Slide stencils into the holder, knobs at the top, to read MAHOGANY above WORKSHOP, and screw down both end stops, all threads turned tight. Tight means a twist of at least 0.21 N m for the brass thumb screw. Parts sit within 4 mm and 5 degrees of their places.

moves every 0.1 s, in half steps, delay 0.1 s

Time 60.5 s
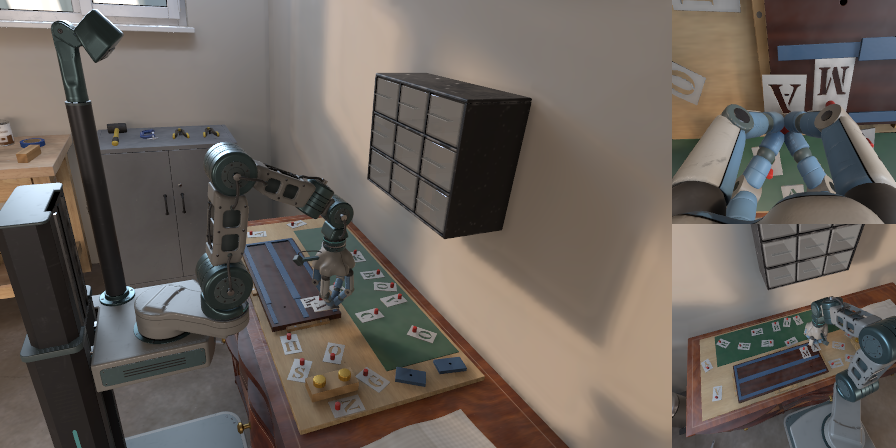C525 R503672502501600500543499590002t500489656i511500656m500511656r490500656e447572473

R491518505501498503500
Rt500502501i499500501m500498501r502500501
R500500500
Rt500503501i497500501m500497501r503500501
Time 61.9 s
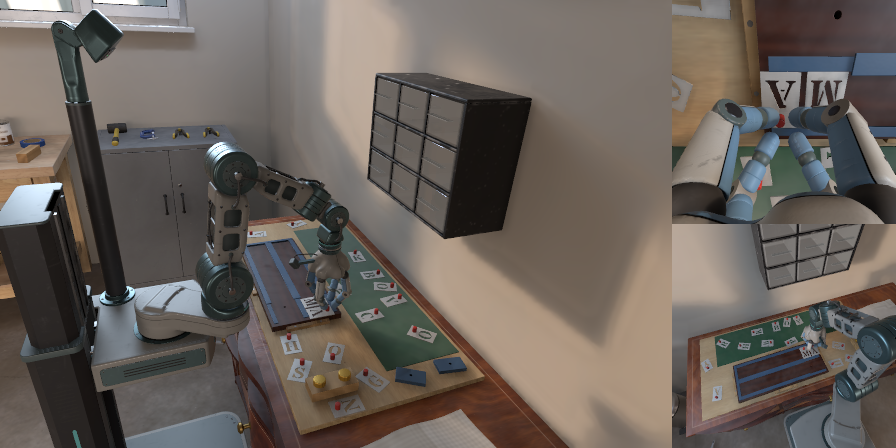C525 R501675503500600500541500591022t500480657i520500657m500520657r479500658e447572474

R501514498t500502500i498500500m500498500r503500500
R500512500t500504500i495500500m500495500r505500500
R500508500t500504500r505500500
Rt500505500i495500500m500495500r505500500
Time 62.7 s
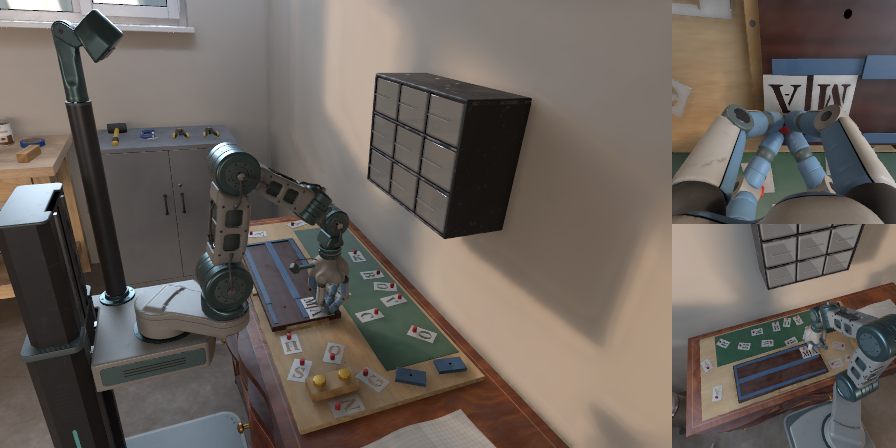C525 R501678502500600500541500591009t500486658i514500658m500514658r486500659e448573474

Rt500506495i489500493m500489493r511500493
Rt500509495i486500492m500486492r515500492
hold
Rm500488493r513500493
hold
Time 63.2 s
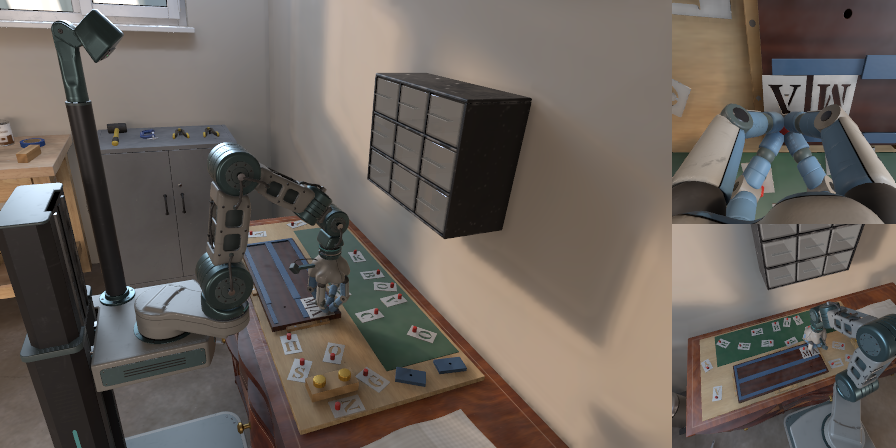C525 R501678502500600500541500591007t500487657i513500657m500513657r487500657e448573474

hold
R495502511500498500500
R490502524
R486502535
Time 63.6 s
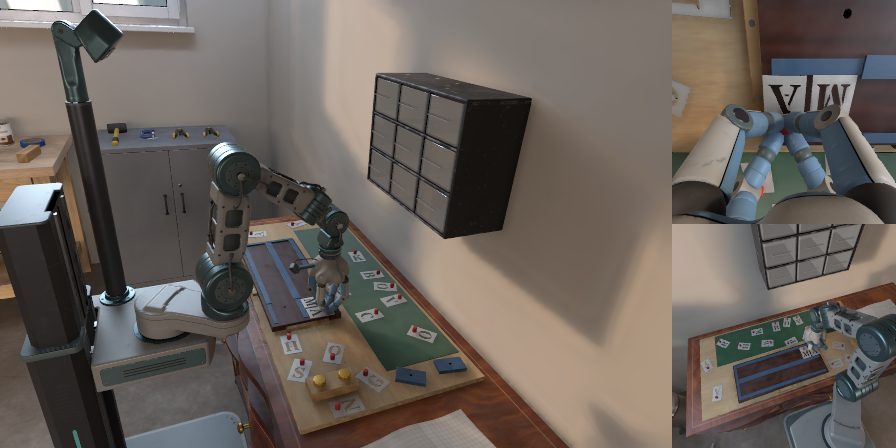C525 R501678503500600500540500592007t500487657i513500657m500513657r487500657e448573474

R483502541
R483500541
R486500535
R490500524
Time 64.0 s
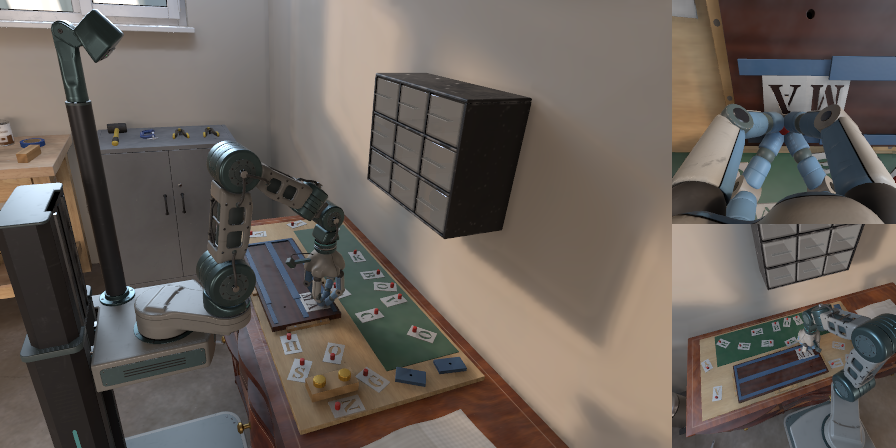C525 R498678510500600500540500592007t500487657i513500657m500513657r487500657e448573478

R495500513t500506497i490500495m500491495r510500495
Rt500502499i497500498m500497498r503500498
R500498500t500499500i501500500m500501500r499500500
Rt500497500i503500500m500503500r497500500
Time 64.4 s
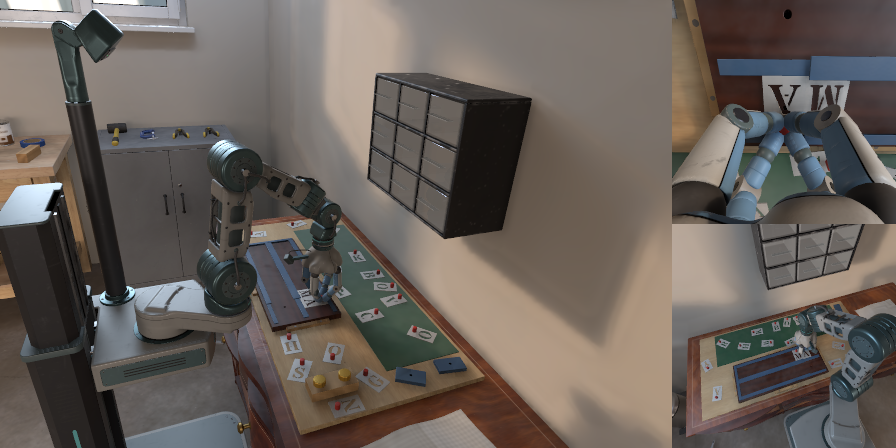C525 R496678514500600500540500592008t500487657i513500657m500514657r486500657e448573479

Rt500495500i505500500m500505500r495500500
Rt500491500i509500500m500508500r491500500
Rt500494500i507500500m500506500r493500500
hold
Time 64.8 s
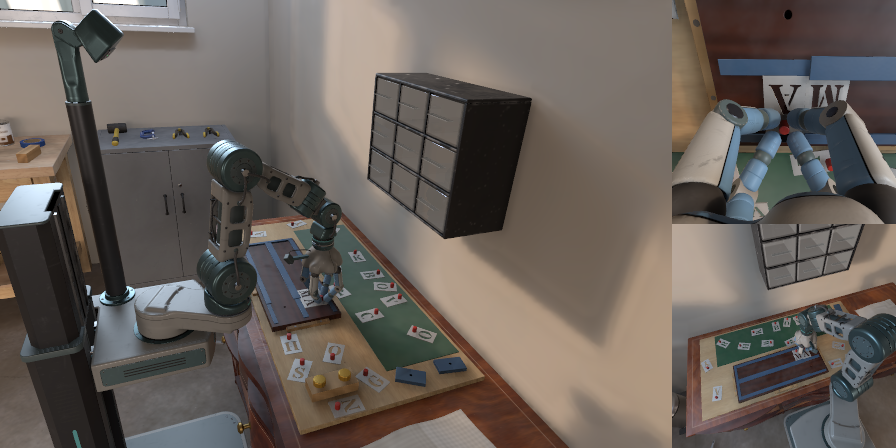C525 R497678514500600500540500592021t500480657i520500657m500520657r480500658e448572479

R500496500
R499482497t500499501
R495468491500496500500
R485466468500480500500
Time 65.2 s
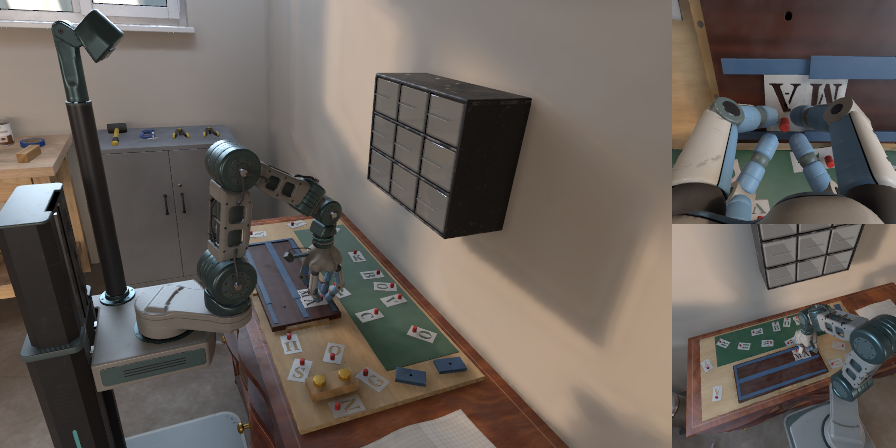C525 R496675513500600500540500592025t500478657i523500657m500522657r477500658e447572478

R473474445500460500500
R466486430500438500500
R463494426500424500500
R464500429500416500500
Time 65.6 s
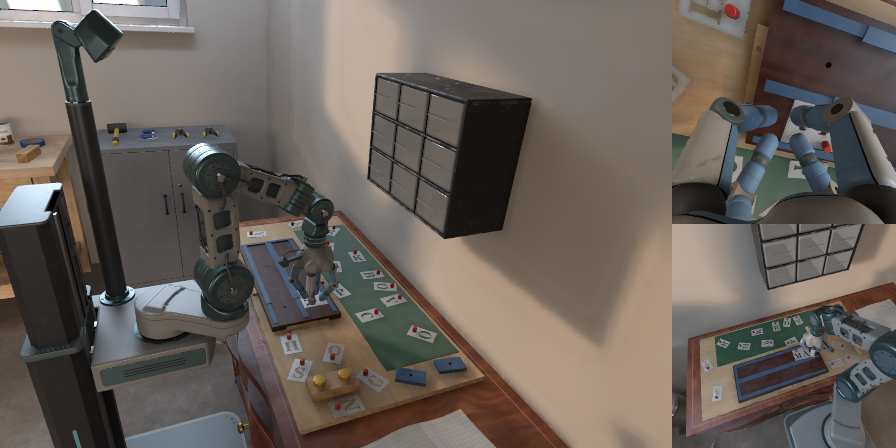C525 R491671502500600501506499600026t500477658i523500657m500522657r477500658e438572469

R464500431498412499500e461502438
R464500429497412501500e467500432
R465502427499416502500e467500432
R465506432500428500500e467500443
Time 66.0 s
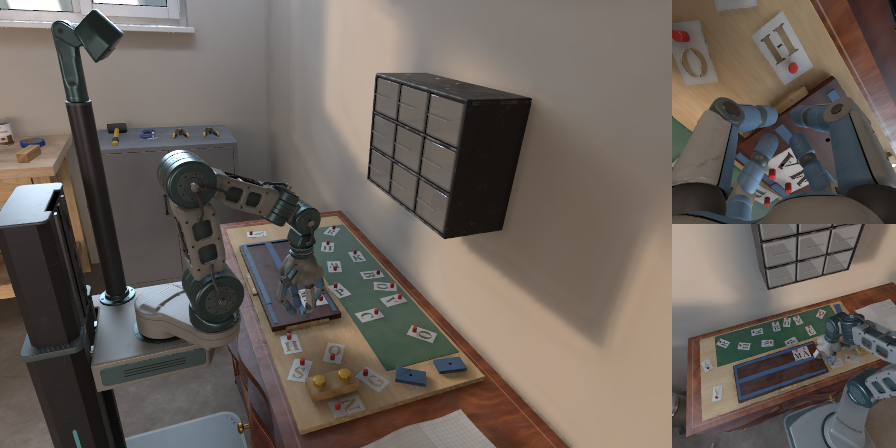C525 R483671487500600500446500584026t500477658i523500657m500522657r477500658e429572455

R468514441500442500500e470498457
R479522461500464500500e488498478
R491528481499482502500
R498518495
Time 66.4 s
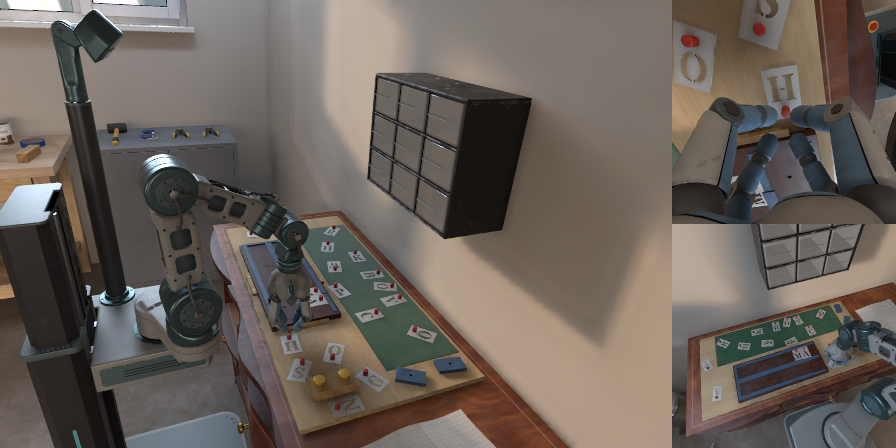C525 R477674476500600500420500560026t500477658i523500657m500522657r477500658e423572446

hold
R500500500
hold
R502504501
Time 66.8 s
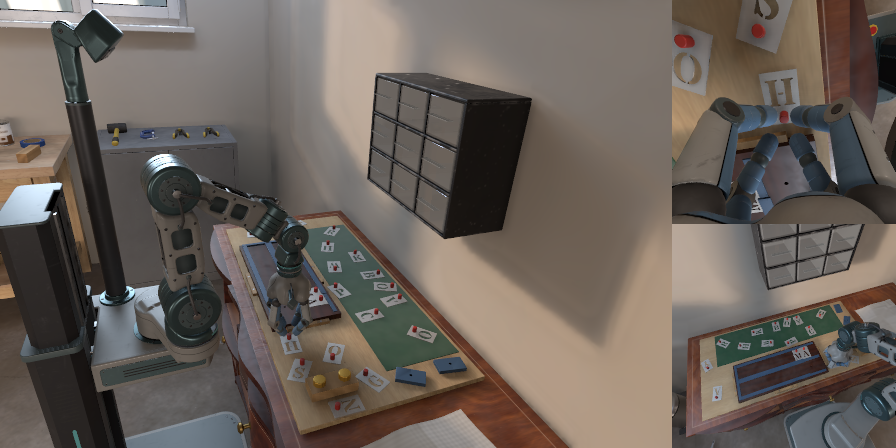C525 R477676476500600500419500559026t500477658i523500657m500522657r477500658e424572446

R500516500
R498530499t500506500i495500500m500496501r505500500
R498530499
R498520499t500506500m500496500r505500500
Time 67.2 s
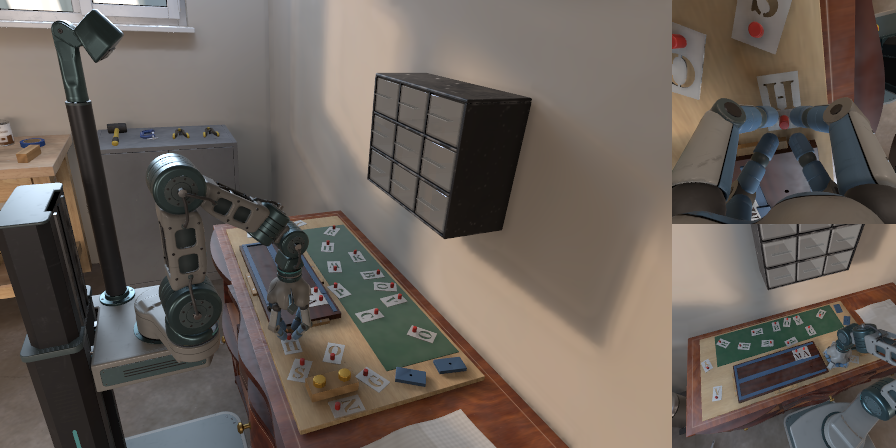C525 R477680476499600500419500559022t500480658i521500657m500521657r479500658e426572447

R500508500t500506500i495500500m500494500r505500500
Rt500506500i495500500m500494500r505500500
Ri495500500r505500500
Ri495500500m500499500r505500500
